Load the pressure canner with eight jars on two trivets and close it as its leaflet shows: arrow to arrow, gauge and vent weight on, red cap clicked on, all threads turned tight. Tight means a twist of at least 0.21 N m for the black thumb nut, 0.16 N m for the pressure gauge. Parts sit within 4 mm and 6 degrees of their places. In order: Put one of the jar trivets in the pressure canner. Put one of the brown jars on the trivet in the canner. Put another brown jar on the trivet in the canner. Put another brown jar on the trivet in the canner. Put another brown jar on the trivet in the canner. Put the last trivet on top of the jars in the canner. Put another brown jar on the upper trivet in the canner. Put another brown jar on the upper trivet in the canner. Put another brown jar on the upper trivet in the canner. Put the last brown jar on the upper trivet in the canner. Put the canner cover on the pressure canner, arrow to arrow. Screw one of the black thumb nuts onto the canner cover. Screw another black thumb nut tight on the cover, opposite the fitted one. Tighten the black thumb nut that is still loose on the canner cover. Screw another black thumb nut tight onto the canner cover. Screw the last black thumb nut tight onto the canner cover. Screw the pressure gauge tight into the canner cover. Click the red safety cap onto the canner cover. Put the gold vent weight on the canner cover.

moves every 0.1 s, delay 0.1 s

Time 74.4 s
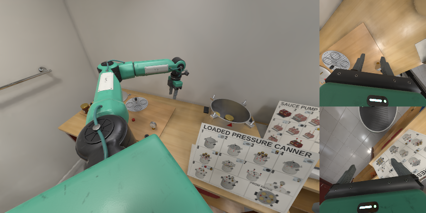C541 R592577246500600500445500584110e634536165 L513612411493600497537500407048e433556379 E557541

L452513522501501498500
L452514522
L453513521501501499500
L452514522501501499500
L452514522
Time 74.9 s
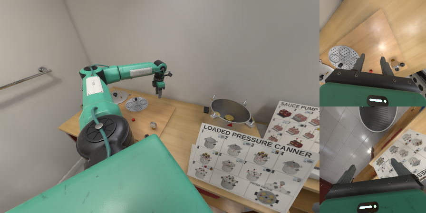C541 R592577246500600500445500584110e634536165 L488620423495600498536500407048e416558370 E557541

L451514522501500499500
L452513522501501498500
L452513522
L453513522501501499500
Re500499501 L453513521501501499500e490503492
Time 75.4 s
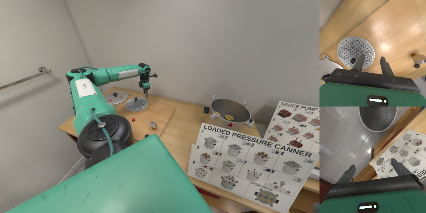C541 R592577246500600500445500584110e634536165 L462628435498600499534500406048e407558364 E557541

L453513521501500498500
L458513520501500498500
L463512516
L477511510501501500500
L489510504
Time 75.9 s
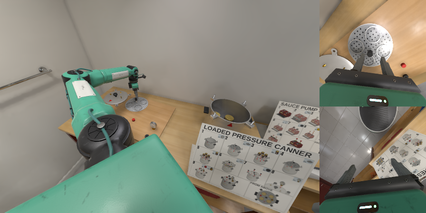C541 R592577246500600500445500584110e634536164 L445635443500600499534499406048e405559362 E557541

L497505500501500500500
hold
hold
hold
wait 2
L500499499
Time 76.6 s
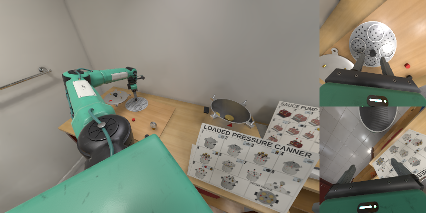C541 R592577246500600500445500584110e634536165 L444636444500600500534500406048e405559362 E557541

L501499499
hold
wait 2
L500503498
L500509498
L499516499
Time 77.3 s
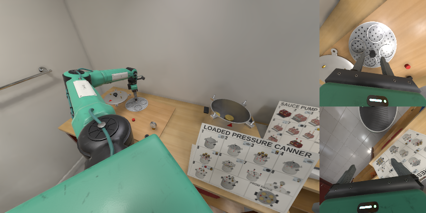C541 R592577246500600500445500584110e634536165 L444638444500600500534500406048e406559363 E557541

L499520499
L500518499
L500512499
L500505499
hold
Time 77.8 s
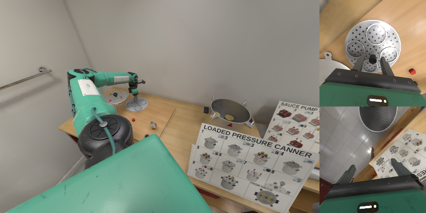C541 R592577246500600500445500584110e634536164 L444647444500600500534500406048e408558364 E557541

hold
L500499499500501500460
L500499499500501500460
L500499499500500500460
hold
hold
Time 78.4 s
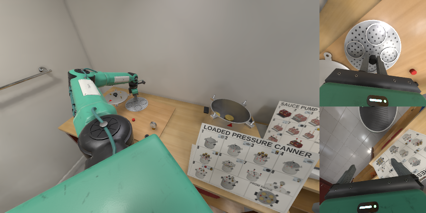C541 R592577246500600500445500584110e634536165 L444647444500600500533500406021e408559365 E557541

hold
L500492498
L502485498
L509475495
L518467491e496502496
L531467486e499503497
L541471482
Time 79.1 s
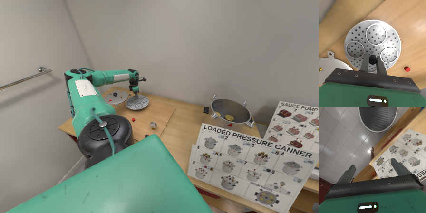C541 R592577246500600500445500584110e634536164 L450636441500600500534500406021e406559362 E557541

L546474481500499500500
L547476480
L547475480500499499500
L546475479
L546475479
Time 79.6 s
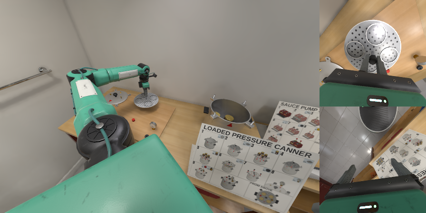C541 R592577246500600500445500584110e634536164 L477623431500600500535500406021e410558366 E557541

L546475480500499500500
L546475481
L546476480
L546475480
L546475480500499500500
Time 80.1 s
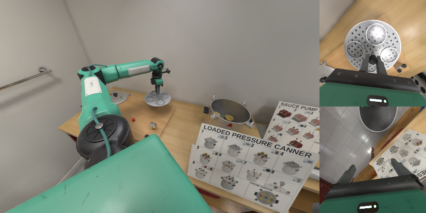C541 R592577246500600500445500584110e634536164 L499613422500600500536500407021e422557373 E557541

L546475479
Re500500501 L546475479e534491515
L546475480500499499500e536489514
L547474481e538489513
L547477480500499500500e541490512
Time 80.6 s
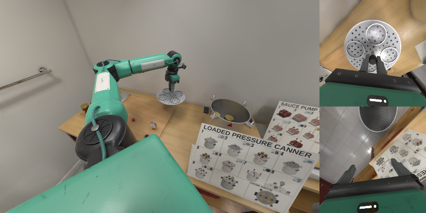C541 R592577246500600500445500584110e634536164 L524600413500600500538500408021e439553381 E557541

L547479479e541489510
L548482478
L548484478
L549487479500499500500
L550489478
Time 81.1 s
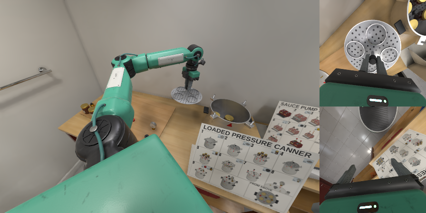C541 R592577246500600500445500584110e634536165 L549591403500600500539500408021e462548385 E557541

L550492478
L550494478500499499500
L550496478
L550498478e551494492
L550498478501499500500e552495489
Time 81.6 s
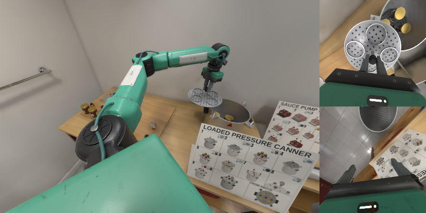C541 R592577246500600500445500584110e634536165 L576589392500600499541499409021e487545383 E557541

L550498478e552496486
L550499478e552498483
L549501479500499499500e552498480
L543505482
L533510486
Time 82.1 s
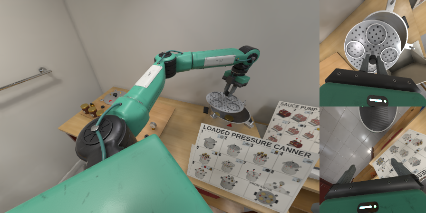C541 R591577246500600500445500584110e633536165 L603590382500600499542499409021e512544375 E557541

L518512491
L505512496
L499506500
hold
hold
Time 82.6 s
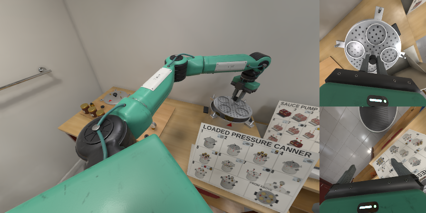C541 R591577246500600500445500584110e633535165 L610596379501600500542500409021e517546373 E557541

hold
hold
hold
L497498499
hold
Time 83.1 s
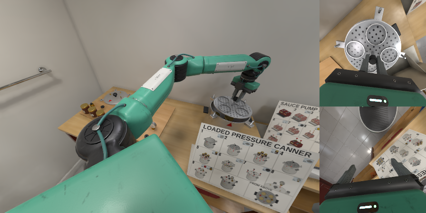C541 R591577246500600500445500584110e633536165 L610596379501600500542500409021e517546373 E557541

hold
hold
L498502500
L497509500500499500500
L497520500
L498529500
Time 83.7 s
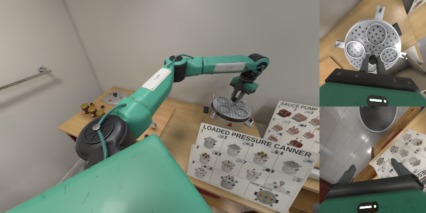C541 R591577246500600500445500584110e633536165 L610599379501600500543500410021e516548374 E557541

L498536500
L499540500
L499538500
L499533499
L498524499
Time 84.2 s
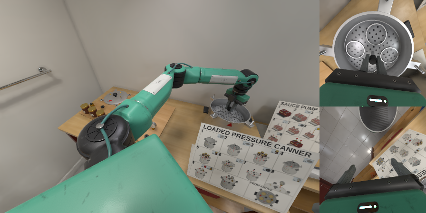C541 R591577246500600500445500584110e633536165 L609619380500600500543500410021e516558374 E557541

L499517499
L499510499
L499508498500500500527
L499504499
hold
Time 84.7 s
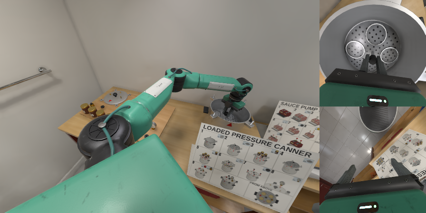C541 R591577246500600500445500584110e633536165 L610628380501600500543500410049e517561374 E557541

hold
hold
hold
L499493499
L499484499
L499471500
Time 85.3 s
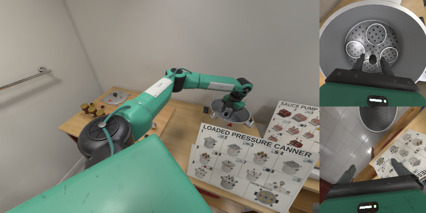C541 R591577246500600500445500584110e633536165 L610624380500600500543500410048e517560374 E557541

L497460499
L492450499
L483449500
L468460501
L453474502500500500528e458486517
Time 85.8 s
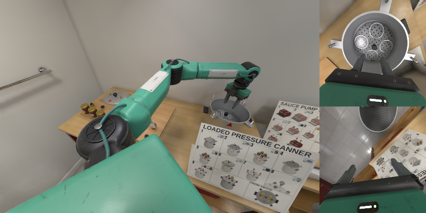C541 R591577246500600500445500584110e633536165 L602603380501600500543500410048e509550378 E557541

L444486503
L442494503
L442499502
L442499502
L442500502
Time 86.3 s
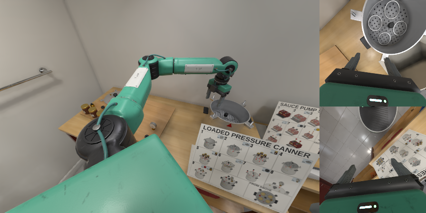C541 R592578246500600500445500584110e634536165 L570600381501600500543500410076e479550385 E557541

L442502502
L441504502
L441506502
L442507501500500501500
L442508501
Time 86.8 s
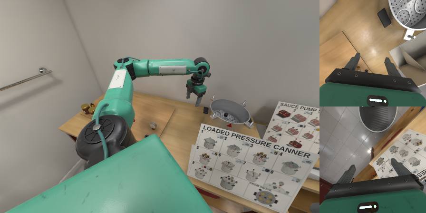C541 R592578246500600500445500584110e634536165 L543603382501600500543500410076e450554384 E557541

L443509501
L444511502
L444511502
L444511501
L443511501e450508472
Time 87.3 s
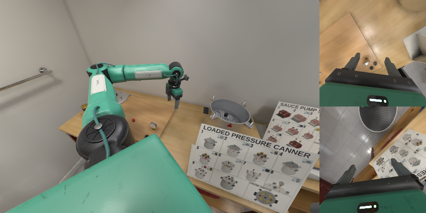C541 R592578246500600500445500584110e634536165 L510609383501600500543500410076e420557373 E557541

Re500503501 L444511501e452511469
L444511501
L445511502
L443512501
L444511501e464505459
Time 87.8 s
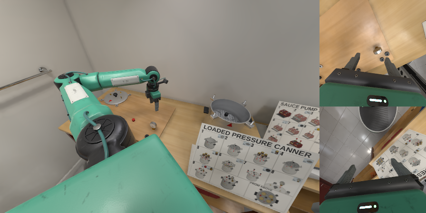C541 R592577246500600500445500584110e634536165 L480615385501600500543500410076e396560353 E557541

L444511501e468507458
L445511502e470506457
L444511502e474503457
L444511502e477502458
L444511502e480500459
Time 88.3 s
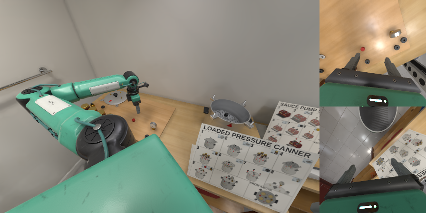C541 R592578247500600500445500584110e635536165 L454622386501600500543499410076e380564330 E557541

L444511502e483500461
L444510502e486499463
L444511502e488500465
L444512501e491500469
L445511501e493502472
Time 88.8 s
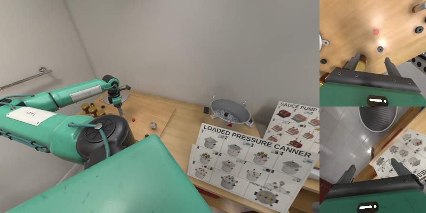C541 R592577247500600500445500584110e635536165 L424628387501600499543499410076e373563310 E557541

L450509502e495501478
L456510501e497502484
L471510500e498501490
L486510500e499503495
L496506500e500501500
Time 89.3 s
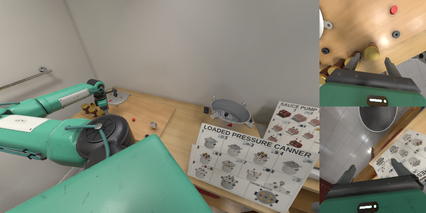C541 R592577247500600500445500584110e635536165 L406634388501600499543499410076e372565303 E557541

hold
hold
hold
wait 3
L501499499
hold
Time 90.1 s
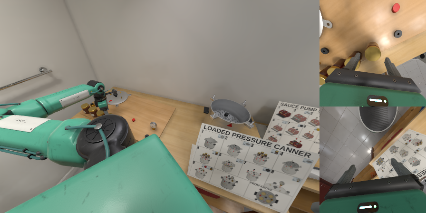C541 R592578247500600500445500584110e635536165 L405635388500600499543499410076e372565303 E557541

hold
hold
L500503499
L500507499
L500513499
L499517499
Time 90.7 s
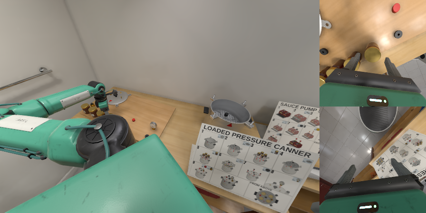C541 R592578247500600500445500584110e635536165 L406638388500600499543499410076e372565304 E557541

L500515499e501508502
L500510499
L500504499
L499501498
hold
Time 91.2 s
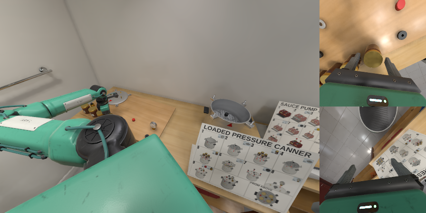C541 R592577247500600500445500584110e635536165 L406643388500600499543499410076e372567304 E557541

L500499499501500500460
L500499499500500500460
L500499499500500500460
L500499498500500500490
L500499498500500500490
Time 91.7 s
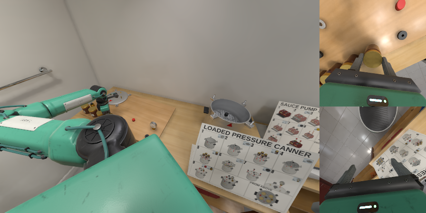C541 R592577247500600500445500584110e635536165 L406643388500600500543500410056e372567304 E557541

L499499498500500500490
hold
hold
L500499499
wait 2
L500493499
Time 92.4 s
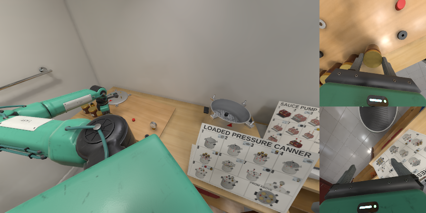C541 R592577247500600500445500584110e635536165 L406643388500600500543500410056e372567304 E557541

L502486499
L511476498e500494502
L522469498e501494506
L536472498e502496512
L547478498e505497522
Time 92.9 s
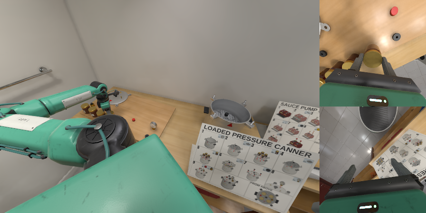C541 R592577247500600500445500584110e635536165 L412633388500600500543500410056e372564306 E557541

L552481498e506498526
L553481498e508497530
L552481498e511498534
L552481498e513499536
L553482497e516498539
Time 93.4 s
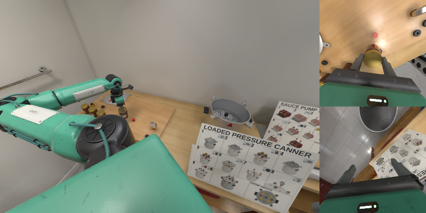C541 R592577247500600500445500584110e635536165 L440624388500600500543500410056e377563322 E557541

L553481498e518498540
L552482497e521499541
L553481498e525498543
L552482498e528497543
L552481498e533496544
